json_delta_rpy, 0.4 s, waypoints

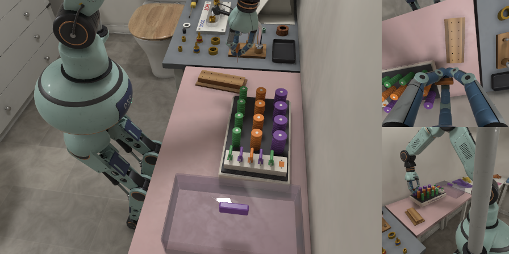R 440 102 180, -16 -2 -99, 68 72 -12, 0, tips 0 -6 147, 5 4 148, -6 4 147. Base. Camera 499 -810 814, -17 65 -74, 98 18 -7

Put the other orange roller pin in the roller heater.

{"arm": {"position": {"x": -16.1, "y": 38.0, "z": -64.3}, "rotation": {"roll": 0.3, "pitch": 1.8, "yaw": -1.2}, "grip": 0.02, "thumb": {"thumb_x": 0.0, "thumb_y": 12.0, "thumb_z": -6.4}, "index": {"index_x": -15.7, "index_y": -10.9, "index_z": -10.9}, "middle": {"middle_x": 14.3, "middle_y": -8.7, "middle_z": -8.9}}}
